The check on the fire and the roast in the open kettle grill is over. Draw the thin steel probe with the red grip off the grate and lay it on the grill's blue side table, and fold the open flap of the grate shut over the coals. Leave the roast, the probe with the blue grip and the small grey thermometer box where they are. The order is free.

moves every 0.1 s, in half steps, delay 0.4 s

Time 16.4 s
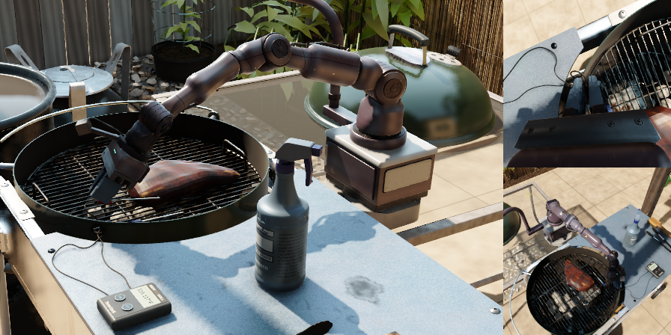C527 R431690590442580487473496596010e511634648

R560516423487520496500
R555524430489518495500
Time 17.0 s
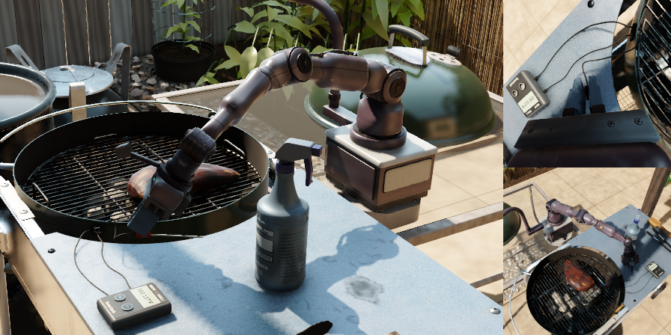C527 R450691565443581488496512599010e521636631

R509526489
R500516498
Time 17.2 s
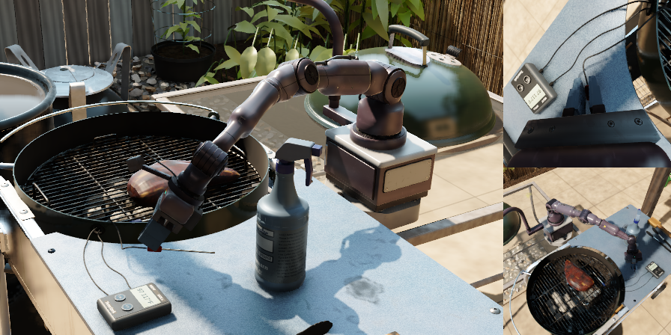C527 R457695557443581488503517599010e524639626

R500508498500500500500
R500502500
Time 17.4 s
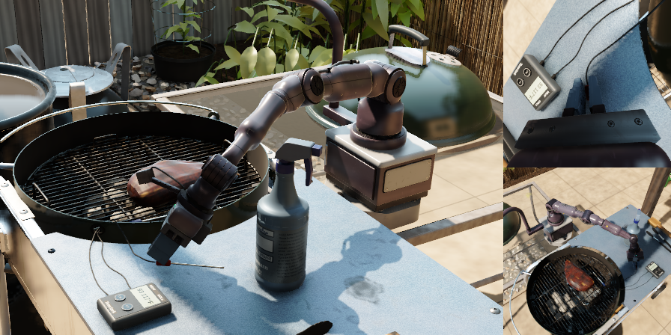C527 R461699552443581488507519598010e527644622

hold
hold
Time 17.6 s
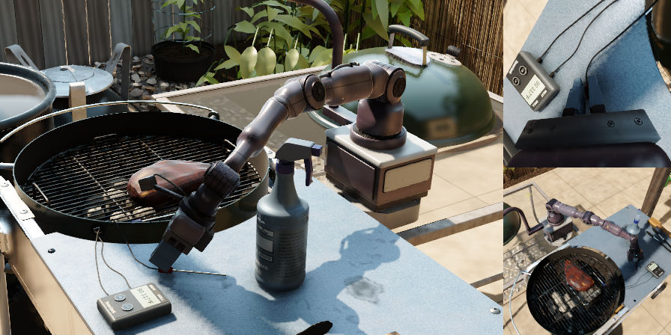C527 R461702552443582488507519598010e527646620

hold
hold
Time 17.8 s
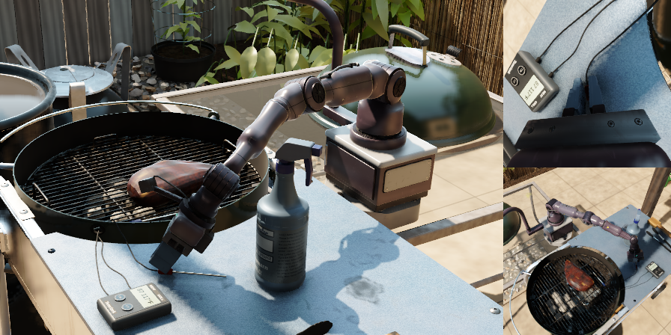C527 R461702552443582488507519598010e527647620

hold
hold
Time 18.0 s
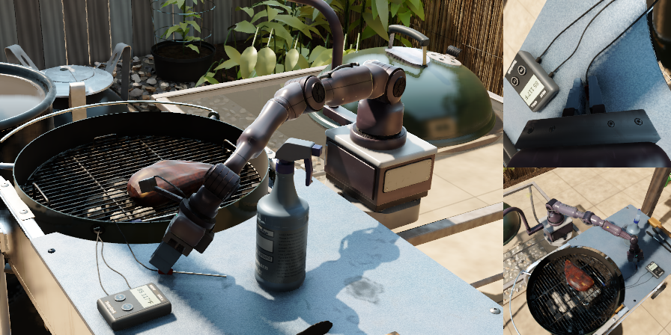C527 R461702552443581488507519598010e527647620

R500502500500500500514
hold
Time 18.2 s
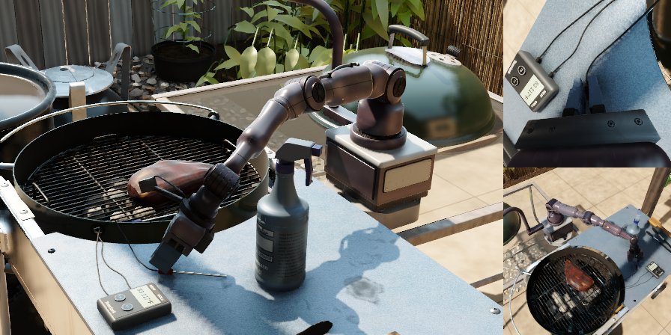C527 R461702552443581488507519598010e527647620

hold
hold
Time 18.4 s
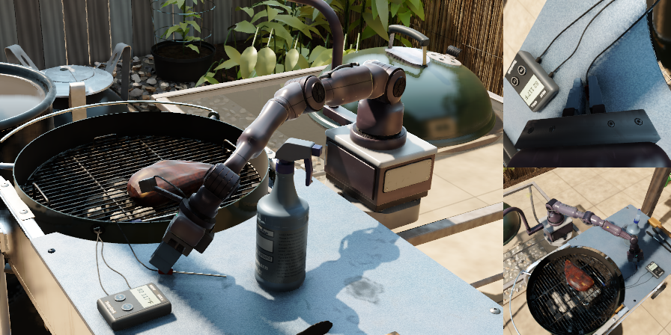C527 R461702552443581488507519598010e527647620

R502496500
R506488501
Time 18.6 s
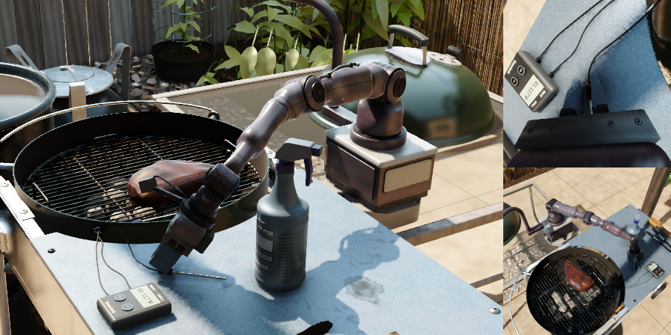C527 R461702552443582488507519598024e527647620

R510476503
R517460506
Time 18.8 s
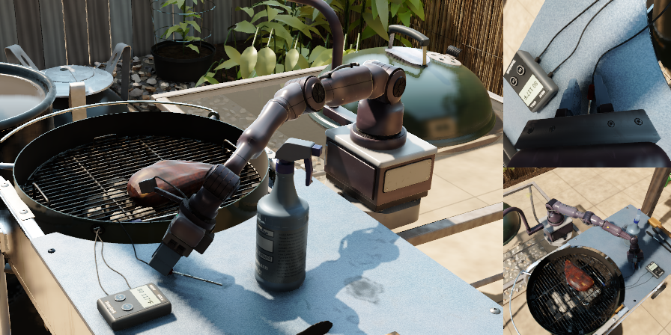C527 R461702552443582488507519598024e527647620

R522442511500500500540
R523428523500500500540e503422534
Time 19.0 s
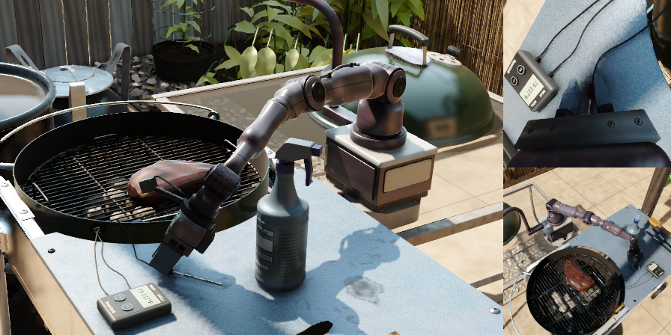C527 R462702552443582488507519598024e527646620

R523422533500500500540e504420542
R521426536500500500521
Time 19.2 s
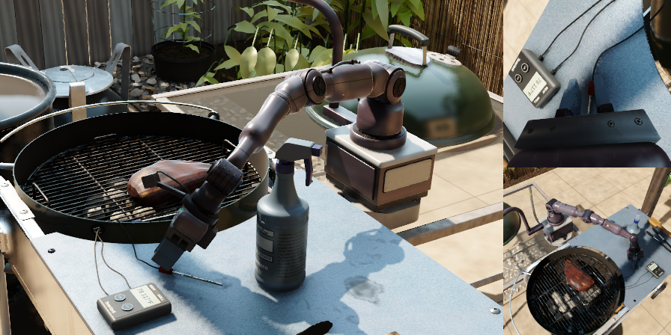C527 R463699552443581488507519598024e528643621

R516438532
R511458523
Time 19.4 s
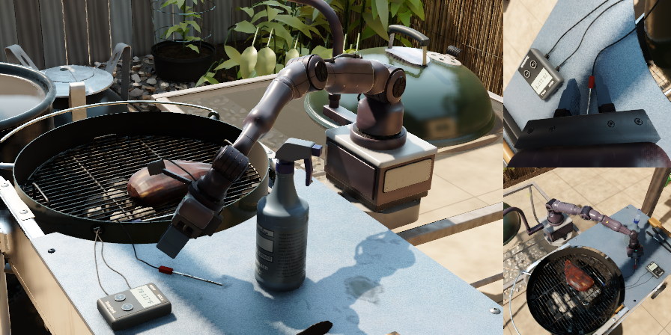C527 R465692554443581488507520598038e528637623

R506476511
R503490506
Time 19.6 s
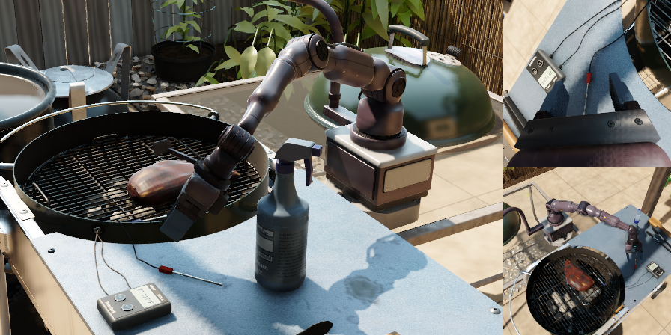C527 R468683557443581488507520598070e528628627

R500496502
hold
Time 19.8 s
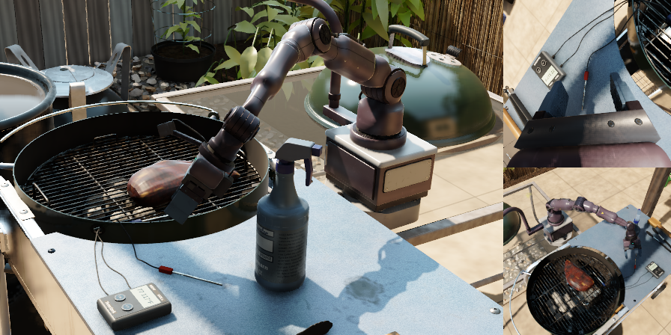C527 R469677561443581487507520598070e530621631

hold
hold
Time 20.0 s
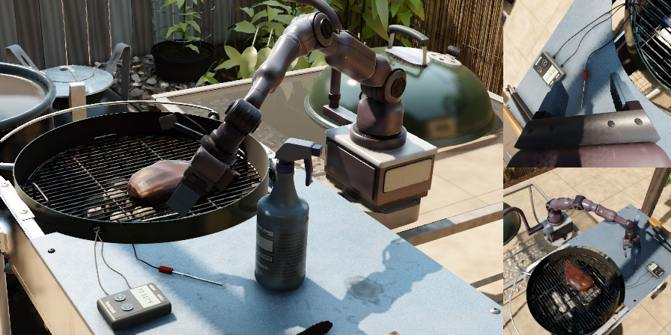C527 R470676562443581488507520598070e530619633

hold
hold
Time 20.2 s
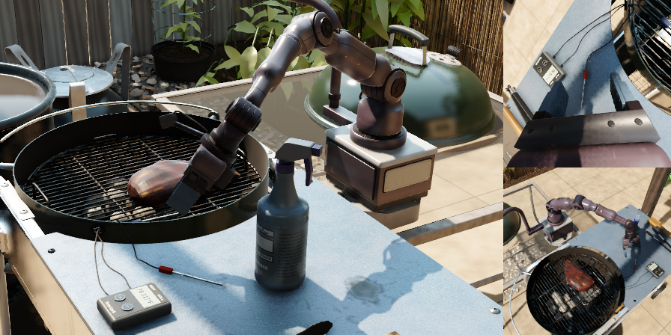C527 R470675562443581488507520598070e530618633

hold
hold
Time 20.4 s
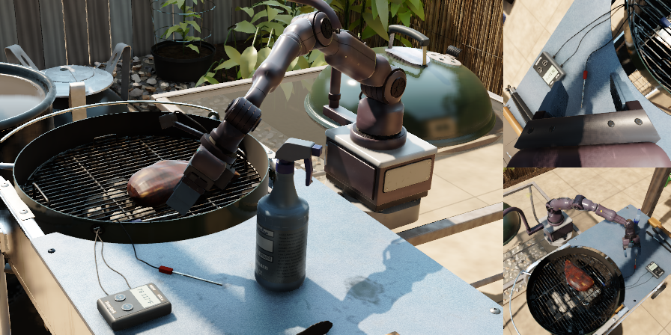C527 R470675562443581488507520598070e530618633

hold
hold
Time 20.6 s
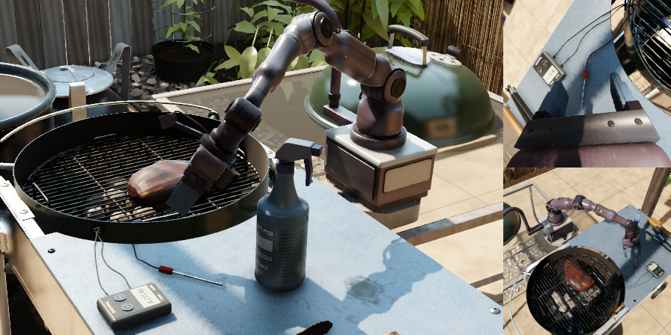C527 R470675562443581488507520598070e530618633

hold
hold
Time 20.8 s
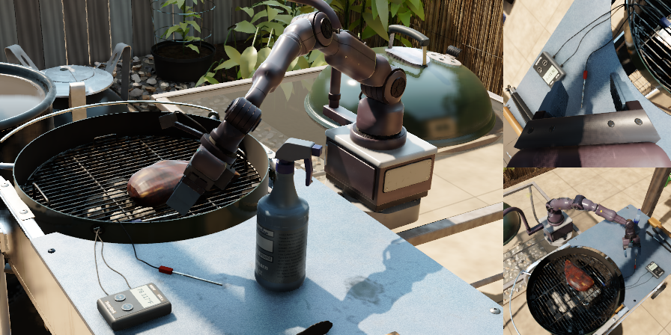C527 R470675562443581488507520598070e530618633

hold
hold
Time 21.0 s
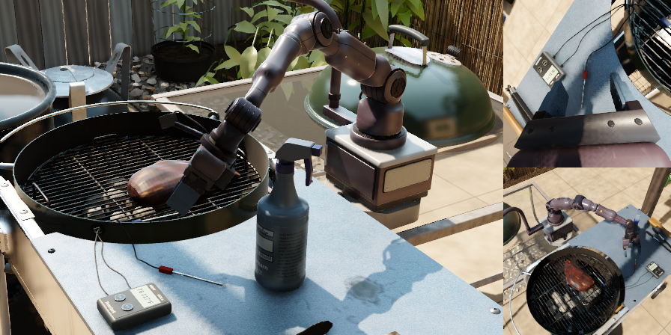C527 R470675562443581488507520598070e530618633

hold
hold
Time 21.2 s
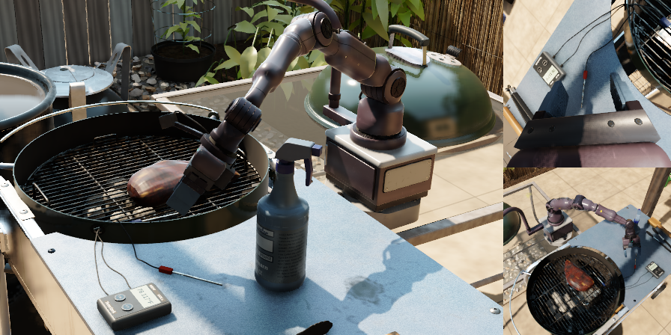C527 R470675562443581488507520598070e530618633

hold
hold
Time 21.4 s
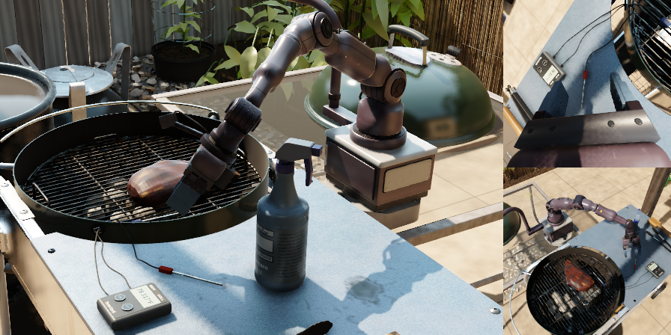C527 R470675562443581488507520598070e530618633

done
